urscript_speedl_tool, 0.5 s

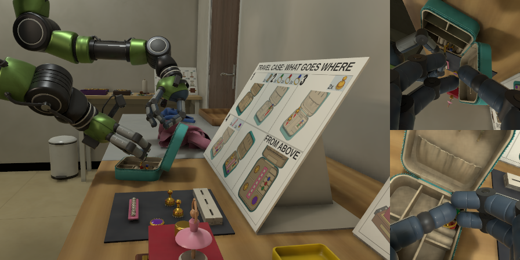R -100 188 636, 85 52 5, 29 -39 -87, 0, tips 0 -8 128, 12 5 129, -12 8 131. L -79 132 753, -17 68 -71, 93 36 12, 5, tips 0 12 145, 12 -18 147, -12 -2 143. Base. Camera 1040, 1 20 98, 100 -3 0

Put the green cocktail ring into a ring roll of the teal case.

speedl(in_tool([-0.015, -0.009, 0.002, -0.02, -0.01, 0.00]), a=5) # right
rq_move(255) # right
set_thumb([0.000, 0.000, 0.000]) # right
set_index([0.000, 0.000, 0.000]) # right
set_middle([0.000, 0.000, 0.000]) # right
speedl(in_tool([0.000, 0.000, 0.000, 0.00, 0.00, 0.00]), a=5) # left
rq_move(245) # left
set_thumb([0.000, 0.000, 0.000]) # left
set_index([0.000, 0.000, 0.000]) # left
set_middle([0.000, 0.000, 0.000]) # left
set_base([0.000, 0.000, 0.000])
